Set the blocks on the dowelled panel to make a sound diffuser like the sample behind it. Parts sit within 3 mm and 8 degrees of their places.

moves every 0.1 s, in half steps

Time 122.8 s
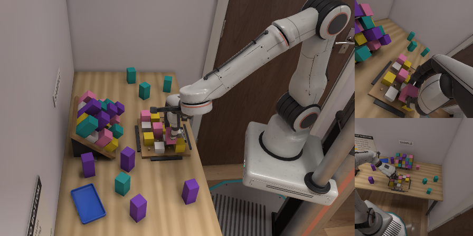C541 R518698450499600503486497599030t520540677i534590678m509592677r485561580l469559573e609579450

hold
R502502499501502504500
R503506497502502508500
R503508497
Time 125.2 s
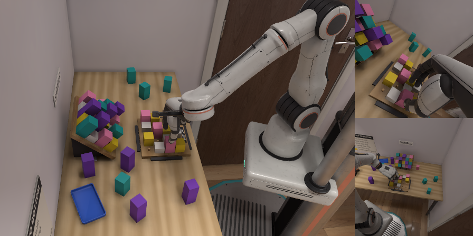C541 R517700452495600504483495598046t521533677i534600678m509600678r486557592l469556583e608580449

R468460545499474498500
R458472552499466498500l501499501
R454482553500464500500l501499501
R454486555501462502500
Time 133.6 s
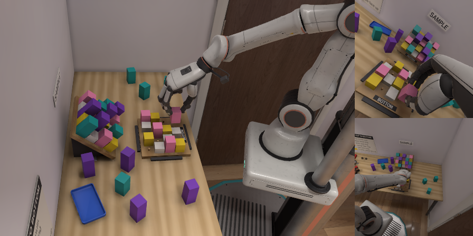C541 R522697479497600499402497482030t522542676i534593678m509593678r486560580l469559572e634578453

R503510505499500504500
R505524503
R502538499
R502540499
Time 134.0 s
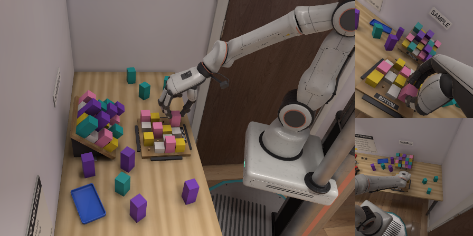C541 R523703480496600499402495482030t522542676i534593678m509593678r486560580l469559572e631578455

R501532498t501524493i498488497m499488496
R501526498t500508498i499496499m500496499
R502520499t500499500i500501500m500501500
R501510502
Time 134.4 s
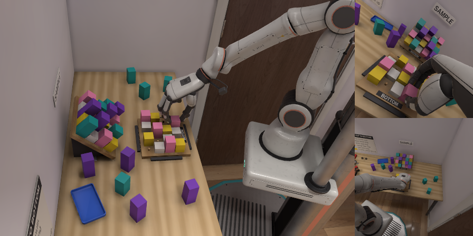C541 R523708480495600499402495482033t521539676i534594678m509594678r486560580l469559572e626577457

hold
Ri500499500m500499500
R502500499t500502500
Rt500498500i500503500m500503500
Ri500504500m500504500
Rt500497499
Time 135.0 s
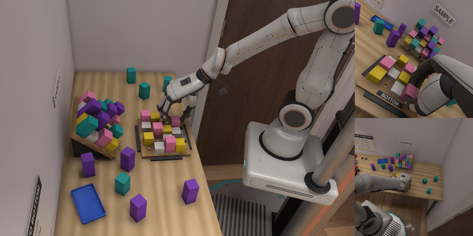C541 R523709480495600499402495482039t521537676i534597678m509597678r486560580l469559572e626577457

Rt500498500i500501500m500501500r500499502l501498503
R500496500t500497500i500501500m500502500r500499505l500498505
R500478500t500497501i500502500r500499505l500496505
R499460504m500502500r500498509l500498506
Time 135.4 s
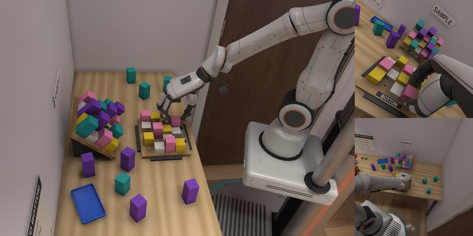C541 R523706480495600499402495482044t521534677i534599678m509599678r486559585l469556577e627577456

R498454517500502500500l501500505
R498458533500504500500r500499506l501501504
R493468562500506500500l501500502
R489482584499508498500r500500502l500500502
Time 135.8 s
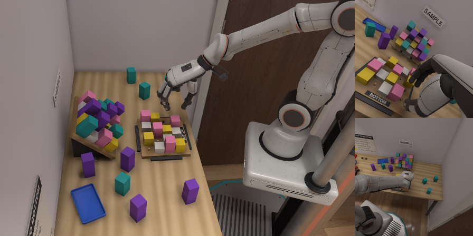C541 R522697489495600499401495486046t521533677i534600678m509600678r486557592l470556582e630578454

R488494596499510498500l500500502
R488498598501512498500l500500502
R488500598502510499500
R488502598502510499500
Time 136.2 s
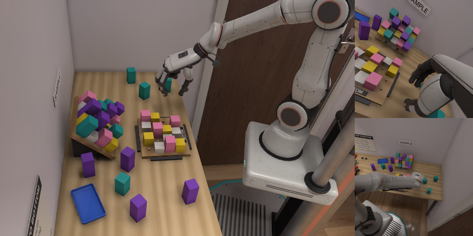C541 R519697511496600499400496493046t521533677i534600678m509600678r486557593l469556584e620578462

R490502598502510499500
R490502598502510499500
R488502598502512499500
R488504598502512499500
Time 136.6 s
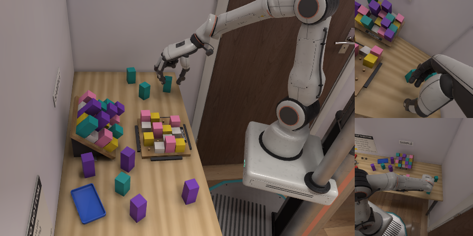C541 R516698533497600498400497501046t521533677i534600678m509600678r486557593l469556585e612580473

R489506592504510499500
R490510581504508501500
R492516558502506501500
R496518534502504501500
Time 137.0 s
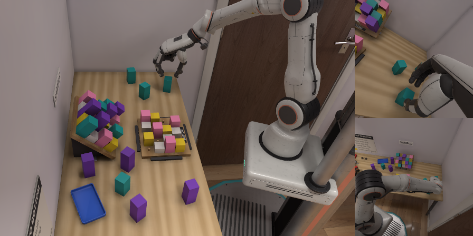C541 R514701549497600499400497507046t521533677i534600678m509600678r486557593l469556585e605584483

R498510515
hold
hold
hold
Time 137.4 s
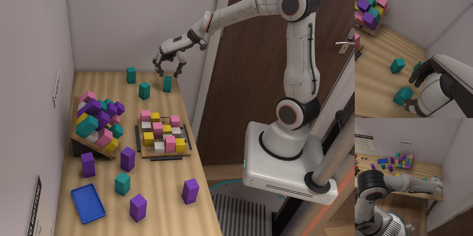C541 R514702550497600500400497507046t521533677i534600678m509600678r486557593l469556585e605585484

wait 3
R501498498
hold
hold
R502498499
hold
R502508499500502500500
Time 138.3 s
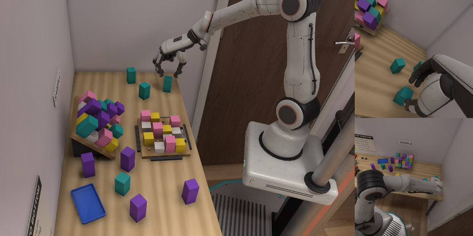C541 R514702550496600500400496507046t521533677i534600678m509600678r486557593l469556585e605584484

R501524498
R499536498
R500534500
R502526499t500507500i500495500m500495500
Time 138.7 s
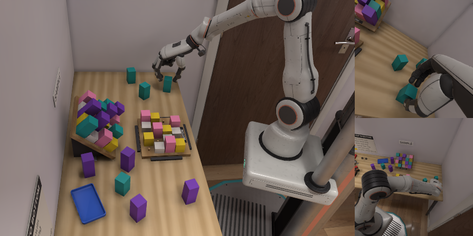C541 R514709550497600500400497508045t521533677i534600678m509600678r486557593l469556585e603586487

R501514498
R501506498t500506500i500495500m500495500
Rt500506500i500495500m500495500
R502498499t500501500i500495500m500494500
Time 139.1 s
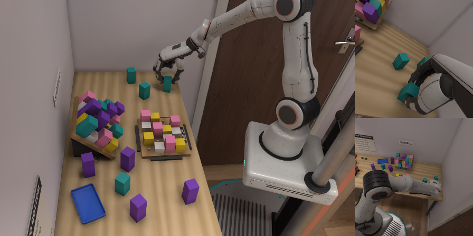C541 R514711550497600500400497508033t521539678i534594678m509594679r486557593l469556585e602587487

Rt501507498i499498499m500497499
Rt502520494i498493498m500493497r500501497l501500497
Rt503533489i498488496m499488494r500500496l501501496
Rt503534488i498484495m499485493r500500496
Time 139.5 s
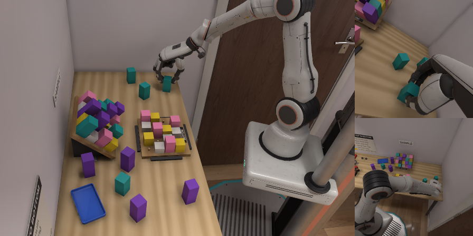C541 R514711550497600500400497508030t522542676i533594678m509593678r486557590l470557581e602586487

Ri498483495m499484493r500500496l501501496
R502494499r499500496
R501482496r499501496l500501497
R500466492r500501496l500501497
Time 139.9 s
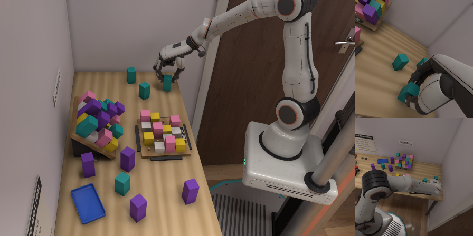C541 R514708549496600500400496508030t522542676i533593678m509593678r486558585l470558577e602586487

R499456471500498500500
R500452444500494500500r500501496l500501497
R498456422500490500500
R497464408500488500500r499501497l500501497
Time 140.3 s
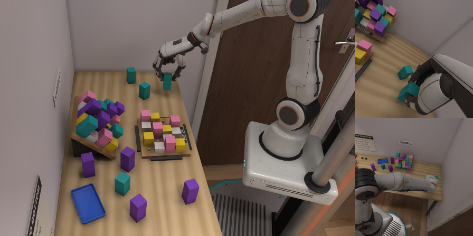C541 R513699536496600501400496503030t521542676i533593678m509593678r486559581l469559574e608582478

R498472403499488498500
R497474402498488499500r499502499
R497474402498488501500
R497476402498488501500
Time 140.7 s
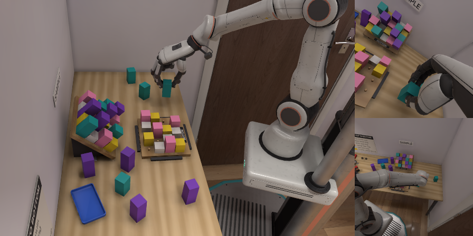C541 R513693515496600501400496494030t521542676i533593678m509593678r485560580l469560572e615579466

R497476402498488501500
R497478402498488501500
R497484408498490501500
R498490420496490499500
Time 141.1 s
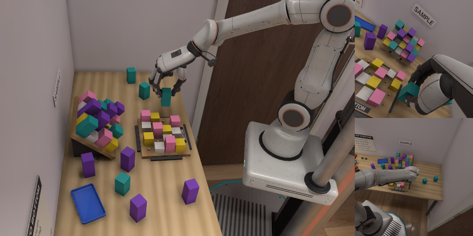C541 R512689494496600501401496486030t522542676i533593678m509593678r485560580l469560572e624577458

R499500440496492499500
R500512467
R500516485
Rt502532489r500501499
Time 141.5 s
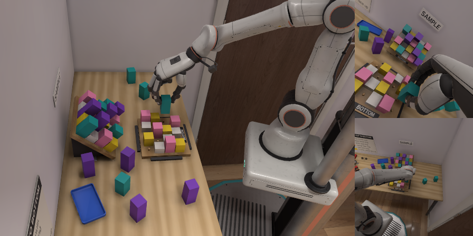C541 R512692487496600500401496483030t521542676i533593678m509593678r485560580l469560572e625577457

R500500500
hold
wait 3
R501500502
hold
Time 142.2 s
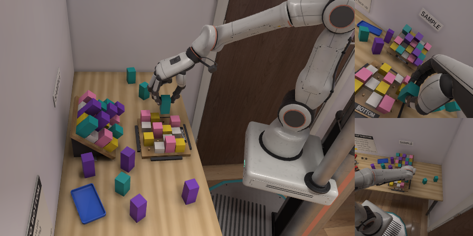C541 R512692487496600499401496483030t521542676i533593678m509593678r486561579l469560572e625577458

R501498502
hold
hold
R504502501499498502500
R507508502497498503500
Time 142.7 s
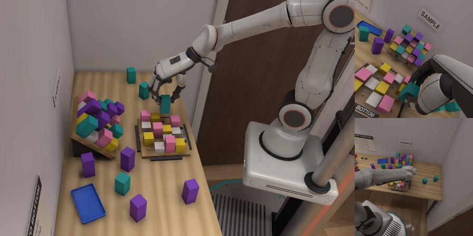C541 R512692488496600499402496483030t521542676i533593678m509593678r486561579l469560572e625577458

R507522502
R502538501
R500554500
R500558500t501525493i499487497m500488496
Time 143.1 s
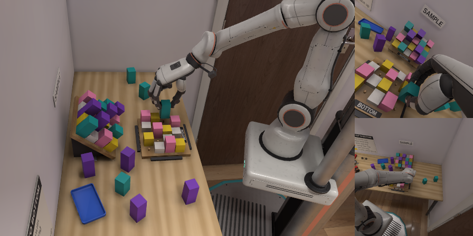C541 R512700488495600498402495483030t521542676i533593678m509593678r486561579l469560572e620578460

R500546500t500508498i500496499m500496499
R502528499t500499500i500501500m500501500
R502512499
hold
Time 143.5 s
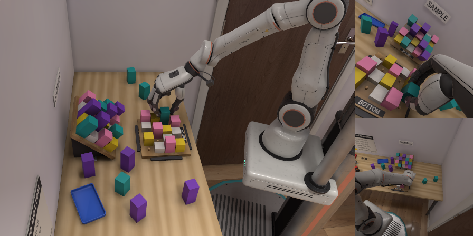C541 R512707488495600498402495483034t521540677i534595678m509595678r486561579l469560572e616578463

hold
Rt500498500i500502500m500502500
Rt500496500i500504500m500504500
Ri499504500
Rt500497500i500501500m500501500r500498503l501498503
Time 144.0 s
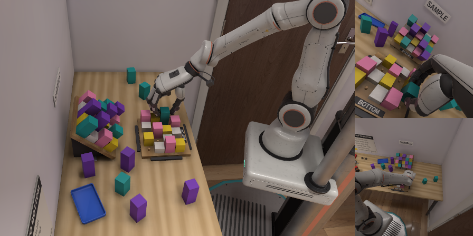C541 R512707488495600498402495483041t521536677i533598678m509598678r486561579l469560572e616578463

R502494499t500497500i500501500m500501500r500499505l500498505
R502476499t500497500m500502500r501496507l500497508
R501456502i500501500r501498508
R496446507i500501500r500499506l501500504
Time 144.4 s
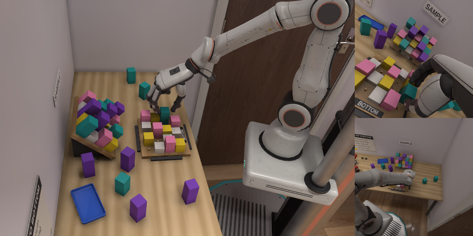C541 R512702488495600498402495483045t521533677i533599678m509600678r487557587l469556580e619578461

R490448517500498500500r499501505l501500502
R476460541502496499500r499500503l501500502
R462476568504494501500r500500503l500500502
R453492582506494500500l500500502
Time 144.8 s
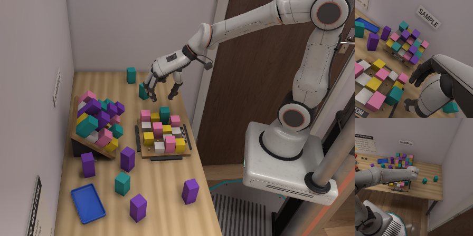C541 R507693497495600499402495480046t521533677i533600678m509600678r486557593l469556583e617578463

R450500587506494500500l501499502
R448504588509494502500
R449506590509494502500
R451506589509494502500
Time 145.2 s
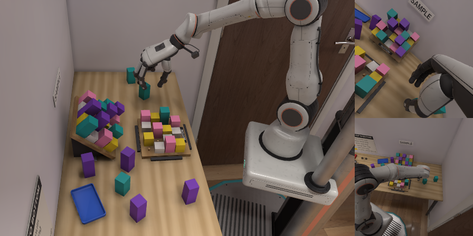C541 R495694516495600504403496475046t521533677i533600678m509600678r486557594l470555585e603582474

R448506588507494504500
R448504588507496504500
R448504588509496504500
R450506587509494504500
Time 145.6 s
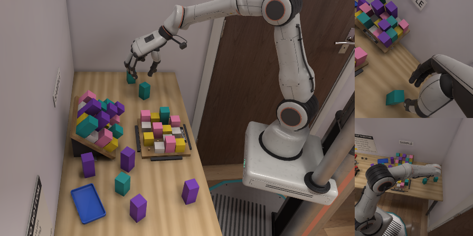C541 R484696536494599509405496470046t521533677i533600678m509600678r486557594l470555585e591590486

R450506587509494504500
R453510582509494504500
R457512575507494504500
R468518554
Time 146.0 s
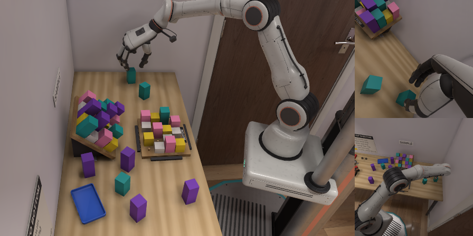C541 R473698555492599513406497465046t521533677i533600678m509600678r486557594l470555585e581602498

R480518534505498503500
R491510513
hold
R501496498
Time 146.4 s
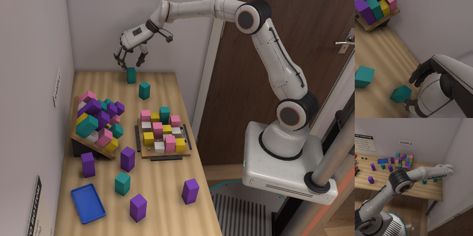C541 R470701560491599515407497464046t521533677i533600678m509600678r486557594l470555585e578606501

hold
R501500498
R501512498
R499522496
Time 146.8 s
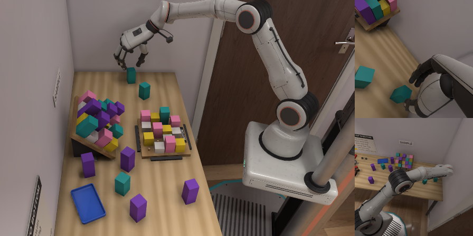C541 R470702560491598515407497464046t521533677i533600678m509600678r486557594l470555585e578606501

R499526496500502500500
R499520498t501503500i500497500m500497500
R501514498t501505500i500495500m500495500
R504508499t500505500i500495500m500495500
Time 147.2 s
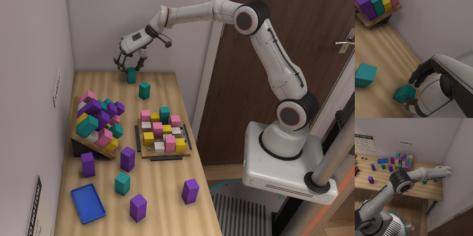C541 R470707559491598515406497465041t521536677i533597678m509598678r486557594l470555585e577608502

R502502499t500504500i500495500m500494500
Rt500504500i500495500m500494500
R501498498t500499500i500495500m500494500
Rt500506498i500497499m500497498
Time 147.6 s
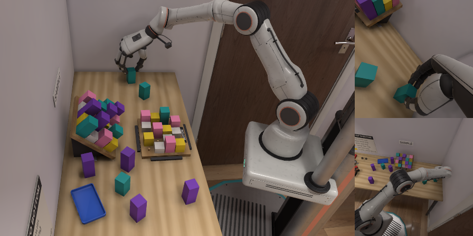C541 R470708559491598515406497465033t521537677i534592678m509592679r486557594l470555585e577608502

Rt502520495i499493498m500493497r500500497l500501497
Rt503533490i498488496m499488495r500500496l501500496
Rt503534489i498485495m499485494r500500496l501501496
Rt503533489i498484495m499484494r500500496l501501496
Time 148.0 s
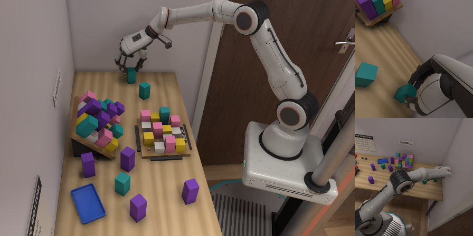C541 R470708559491598515406497465030t521540676i533592678m509592678r486557590l470556581e577608502

Rr500500496
R503496497r500501496l500501497
Ri498484495r500501496l500501497
hold
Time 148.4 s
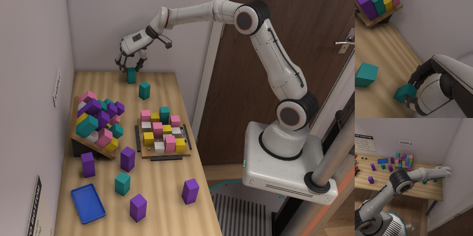C541 R470708559491598515406497465030t521540676i534591678m509592678r486558585l470558577e577607502

Rr499501496l500501497
hold
hold
R501494498r500502498l500501498
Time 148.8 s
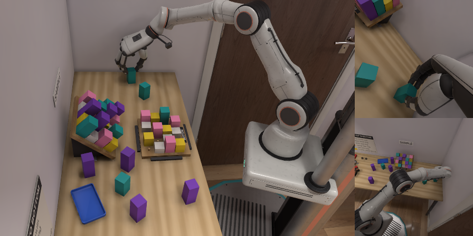C541 R470708559491598515406497465030t521540676i534591678m509592678r486558581l469559574e577607502

R501480498
R506460498
R519438495500506500500
R541424489500512500500
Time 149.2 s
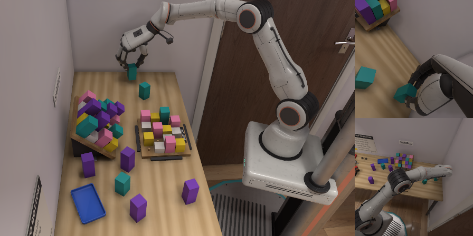C541 R472700559491598515406497467030t521540676i534591678m509592678r486560580l469560572e580604499

R558418483500516500500
R563424482500520500500
R558440483498518499500
R545456488498512499500
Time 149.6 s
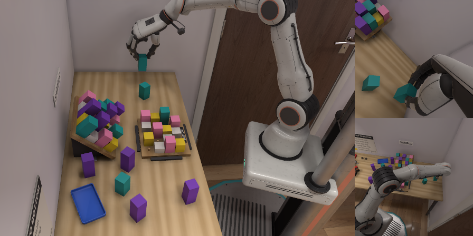C541 R484684555492598516402496480030t521540676i534591678m509592678r486560580l469560572e592591489

R527476493499508496500
R512490497
R501496498499500498500
hold
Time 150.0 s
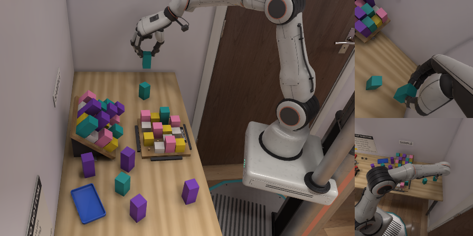C541 R488681555494599516401497483030t521540676i534591678m509592678r486560580l469560572e595589487

R502498499
B499502500
B495509500
B491520500
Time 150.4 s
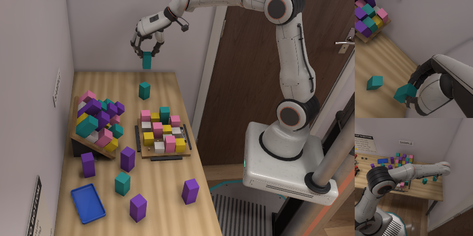C541 R488682554494599515402497483030t521540676i534591678m509592678r486560580l469560572e595589486

B486531500
B482540500
B479547500
B477552500
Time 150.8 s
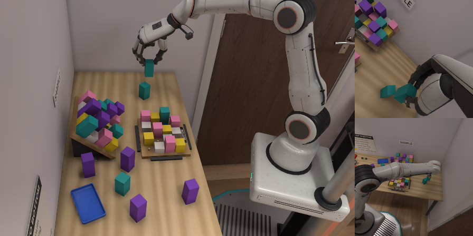C541 R492681535494599515402497483030t521540676i534591678m509592678r486560580l469560572e599589468

B475556500
B474559500
B473560500
B474559500
